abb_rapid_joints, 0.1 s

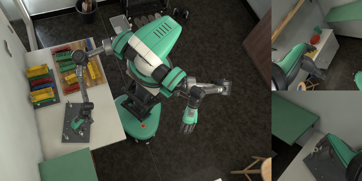R joints 80 35 -88 93 42 -64 97, 597 -65 190, 13 32 -94, 93 -36 0, 5, tips 16 32 124, 15 60 125, 7 45 62, -10 43 56, -22 42 50. L joints 93 129 -34 139 109 -98 44, 198 401 482, 1 0 -100, -87 -50 -1, 96, tips 15 12 123, 21 -106 124, 4 -106 125, -13 -107 122, -28 -104 102. Torso joints 333. Base. Camera 727 388 1766, -35 -22 -91, -65 75 7
T_ROB_R: MoveAbsJ [79.9,35.0,-88.1,92.9,42.0,-63.9,96.7], vmax, fine, tool0;
T_ROB_R: g_MoveTo 5.1;
T_ROB_R: Set_thumb [15.6,32.5,123.8];
T_ROB_R: Set_index [15.5,60.3,125.5];
T_ROB_R: Set_middle [6.8,44.8,62.4];
T_ROB_R: Set_ring [-10.5,43.4,55.5];
T_ROB_R: Set_little [-22.1,41.9,50.5];
T_ROB_L: MoveAbsJ [92.6,129.4,-33.9,139.5,108.7,-97.5,44.2], vmax, fine, tool0;
T_ROB_L: g_MoveTo 96.0;
T_ROB_L: Set_thumb [15.1,12.0,123.1];
T_ROB_L: Set_index [21.1,-105.7,124.2];
T_ROB_L: Set_middle [4.0,-106.2,125.3];
T_ROB_L: Set_ring [-12.5,-106.9,121.5];
T_ROB_L: Set_little [-28.1,-104.4,102.2];
Set_torso [333.4];
Set_base [0.0,0.0,0.0];

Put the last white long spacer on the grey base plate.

T_ROB_R: MoveAbsJ [79.2,35.3,-88.2,92.8,41.4,-63.3,96.9], vmax, fine, tool0;
T_ROB_R: g_MoveTo 0.0;
T_ROB_R: Set_thumb [16.3,43.5,120.3];
T_ROB_R: Set_index [17.5,49.1,121.5];
T_ROB_R: Set_middle [6.8,44.8,62.3];
T_ROB_R: Set_ring [-10.7,43.7,55.3];
T_ROB_R: Set_little [-21.4,41.1,51.1];
Set_base [0.1,0.1,0.0];
